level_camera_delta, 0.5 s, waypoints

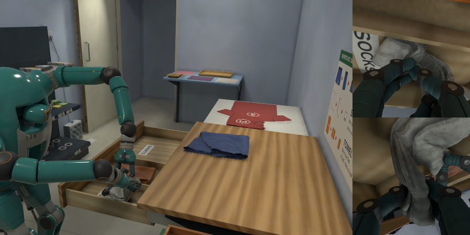R -167 662 1030, 33 67 66, -71 -28 64, 0, tips 0 -7 146, 12 4 147, -12 6 147. L -213 684 1079, -6 90 -44, 99 -1 -14, 0, tips 0 5 146, 12 -2 147, -12 -5 147. Base. Camera 1476, 1 33 94, 100 -3 0

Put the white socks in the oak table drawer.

R500500500t500527484i500477488m500478488 L488511499497497495500t500474483i500521488m500522488 B501501500
